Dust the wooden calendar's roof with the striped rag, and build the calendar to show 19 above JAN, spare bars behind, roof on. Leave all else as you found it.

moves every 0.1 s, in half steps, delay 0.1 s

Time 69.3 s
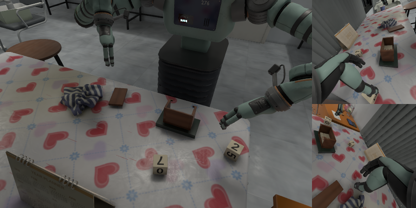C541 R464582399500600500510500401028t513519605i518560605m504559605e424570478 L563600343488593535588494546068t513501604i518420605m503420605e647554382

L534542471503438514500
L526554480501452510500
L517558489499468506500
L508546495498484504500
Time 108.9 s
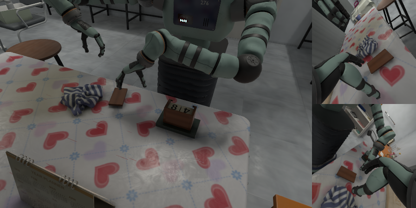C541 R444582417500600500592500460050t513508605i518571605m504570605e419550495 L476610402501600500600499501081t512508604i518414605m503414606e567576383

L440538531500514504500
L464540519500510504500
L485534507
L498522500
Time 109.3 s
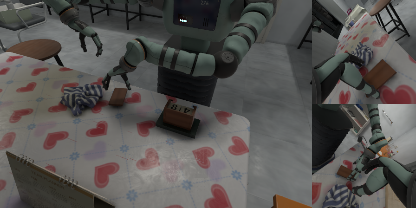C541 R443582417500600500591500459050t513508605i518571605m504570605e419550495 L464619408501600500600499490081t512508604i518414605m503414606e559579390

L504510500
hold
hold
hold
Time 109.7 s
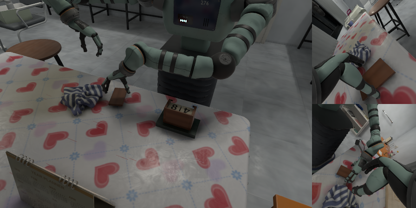C541 R444582417499600500591500459050t513508605i518571605m504570605e419550495 L464622408500600500600500491081t512508604i518414605m503414606e559580390

hold
hold
R506498499 L506496497
hold
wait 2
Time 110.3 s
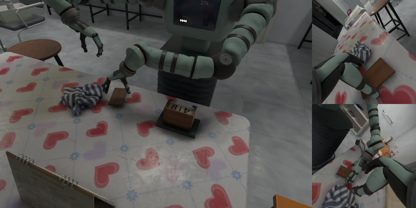C541 R444582416499600500591501459050t513508605i518571605m504570605e419550495 L465622407500600500600500491081t512508604i518414605m503414606e560580390

L504514502t500494500i500505500m500504499
L504530502498500500500
L504528502t500494500i500505500m500505500
L502518502500500500500t500495500i500505500m500506500
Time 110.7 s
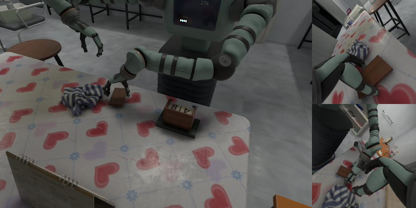C541 R444582416499600500591500459050t513508605i518571605m504570605e419550495 L465627408500600500600500491071t512502604i518419605m503418605e560582391

R504496502 Lt500494500i500505500m500506500
Lt500494500i500505500m500505500
Lt500494500i500505500m500505500
Lt500494500i500505500m500505500
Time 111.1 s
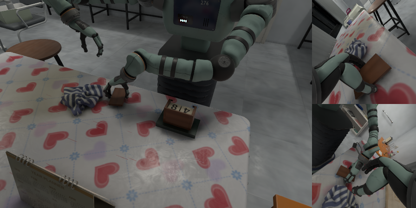C541 R444582416499600500591501459050t513508605i518571605m504570605e419550495 L465628408500600500600500491057t512495604i518426605m503426605e560582392

Lt500495500i500505500m500505500
Lt500498500i500501500m500501500
Lt500494500i500503500m500501500
Lt501489500i500505500m500502500
Lt501487500i500507500m500503500
Li500508500m500505500
L502498502
Lt500489499
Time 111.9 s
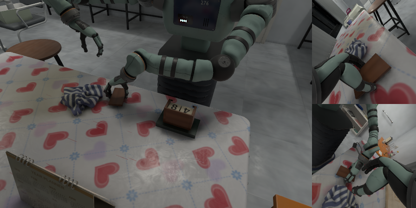C541 R444582416499600500591501459050t513508605i518571605m504570605e419550495 L465628408500600500600500491054t513493605i518427605m503427605e560582392

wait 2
L504486502
L504472502
L510452497500496500500
L519432490500490500500
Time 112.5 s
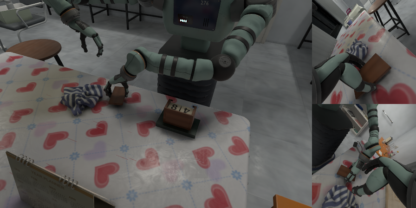C541 R444582416500600500591500459050t513508605i518571605m504570605e419550495 L465624407500600500600500491054t513493604i518427605m503427605e561580390

L533416483500482500500
L544406476500476500500
L557414467500468500500
L569430460500460500500
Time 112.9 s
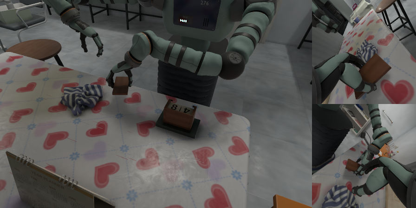C541 R444582416500600500591500459050t513508605i518571605m504570605e419550495 L474604402500600499599500511054t513493604i518427605m503427605e567573381

L580454455500454498500
L592476448500448498500
L599490441500442500500
L603496439500440500500
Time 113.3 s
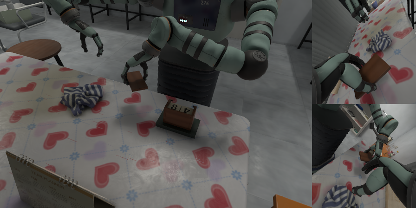C541 R444582416500600500591500459050t513508605i518571605m504570605e419550495 L491598392500600499590501543054t512493604i518427605m503427605e582570374

L601496441502440498500
L602494443502442498500
L598494443500444498500
L590496448500448498500
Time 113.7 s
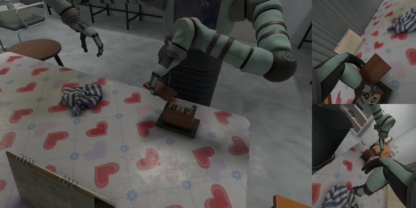C541 R444582416500600500591500459050t513508605i518571605m504570605e419550495 L513597378499600500563500578054t512493604i518427605m503427605e599566370

L569508460500460498500
L544522476500474498500
L523526488500486498500
L510522497
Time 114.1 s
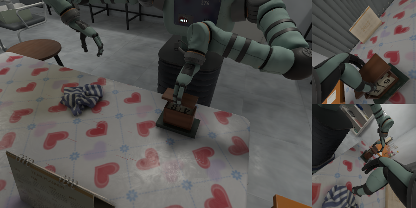C541 R444582416499600500591501459050t513508605i518571605m504570605e419550495 L525601371500600500540500591054t512493604i518427605m503427605e606566370

L502512502
hold
hold
hold
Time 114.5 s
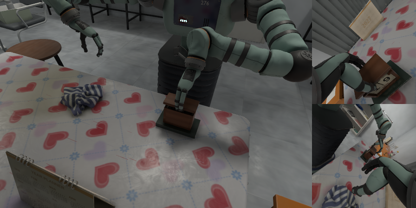C541 R444582416499600500591500459050t513508605i518571605m504570605e419550495 L526603370500600500540500592054t512493604i518427605m503427605e607567370

L504500502500500498500
L504504502
L502504500498500498500
L502504500
L502506502
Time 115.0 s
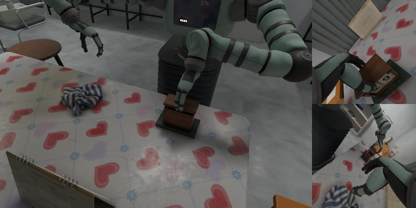C541 R444582416499600500591501459050t513508605i518571605m504570605e419550495 L526605370502600499540500592054t512493604i518427605m503427605e606568370

L502508502
L502508502
L502506502
L504504502
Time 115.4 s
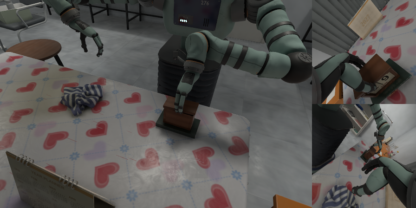C541 R444582416499600500591500459050t513508605i518571605m504570605e419550495 L526607370502600499540500592054t513493604i518427605m503427605e606569371

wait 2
Lt500491500i499505500m500503499
Lt500497500i500502500m500501500
Lt500501500i500499500m500499500
Lt500501500i500499500m500499500
Lt500502500i500498500m500498500
Lt500502500i500498500m500497500
Lt500506500i500494500m500494500
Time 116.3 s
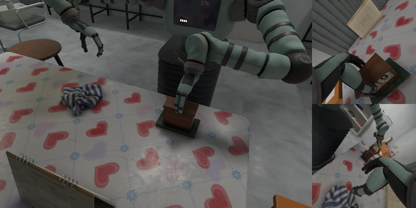C541 R444582416499600500591501459050t513508605i518571605m504570605e419550495 L526608370502600499540500592059t513496604i518425605m503424605e606569371

Lt500509500i500493500m500493500
Lt500507500i500494500
hold
hold
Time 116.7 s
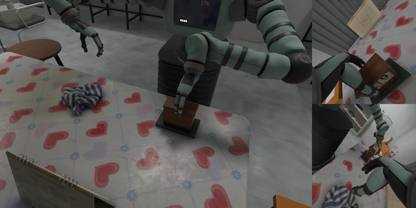C541 R444582416499600500591501459050t513508605i518571605m504570605e419550495 L526607370502600499540500592074t513504604i518417605m503418605e606569371

L502496502
L502492502
L502478502
L502462502
L502444502
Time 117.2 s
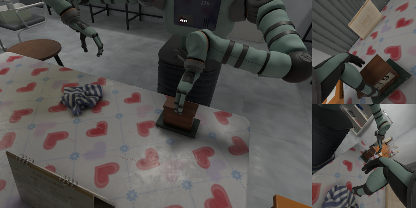C541 R444582416499600500591501459050t513508605i518571605m504570605e419550495 L526603371502600499540500592074t513504604i518417605m503418605e606567370

L502430500
L502422500
L502420502
L502430502e493454493
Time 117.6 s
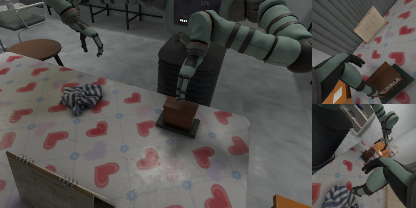C541 R444582416499600500591500459050t513508605i518571605m504570605e419550495 L526587370502600499540500592074t513504604i518417605m503418605e604554367

L502444502e496468496
L502468500
L502488502
hold
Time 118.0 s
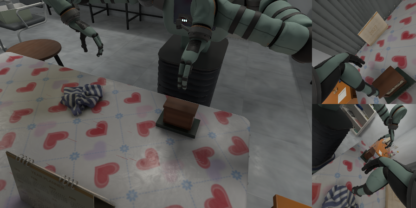C541 R444582416499600500591501459050t513508605i518571605m504570605e419550495 L526580370502600499540500592074t513504604i518417605m503418605e604549367

hold
hold
hold
L504498502
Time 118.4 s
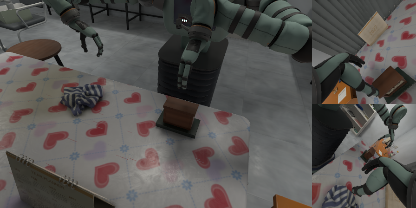C541 R444582416499600500591500459050t513508605i518571605m504570605e419550495 L526580371502600499540500592074t513504604i518417605m503418605e604549367

hold
L502498502
hold
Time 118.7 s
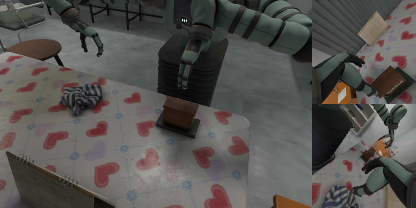C541 R444582416499600500591501459050t513508605i518571605m504570605e419550495 L526580371502600499540500592074t513504604i518417605m503418605e604549367

hold
hold
hold
hold
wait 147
done
